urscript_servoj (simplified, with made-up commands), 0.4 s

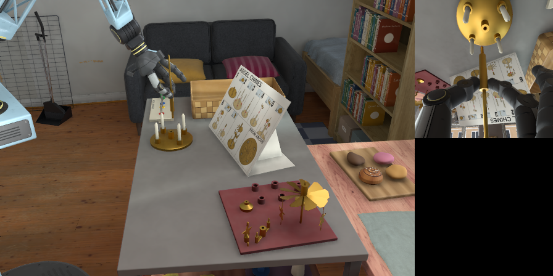R joints 23 35 38 122 -88 45 43, 699 -23 223, 38 -37 -85, 77 64 7, 10, tips 0 -18 175, 30 95 176, 0 15 177, -30 95 176. Torso joints 588. Camera -62 -1254 798, 53 70 -48, 79 -61 -2
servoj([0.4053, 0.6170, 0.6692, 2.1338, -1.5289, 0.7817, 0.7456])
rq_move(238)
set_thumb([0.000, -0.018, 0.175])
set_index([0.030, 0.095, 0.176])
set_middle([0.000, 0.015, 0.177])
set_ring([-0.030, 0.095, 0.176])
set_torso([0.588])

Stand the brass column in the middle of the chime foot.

servoj([0.3172, 0.7256, 0.6323, 2.0994, -1.5527, 0.8611, 0.9135])
rq_move(255)
set_thumb([0.000, 0.002, 0.166])
set_middle([0.000, -0.013, 0.162])
set_ring([-0.030, 0.094, 0.176])
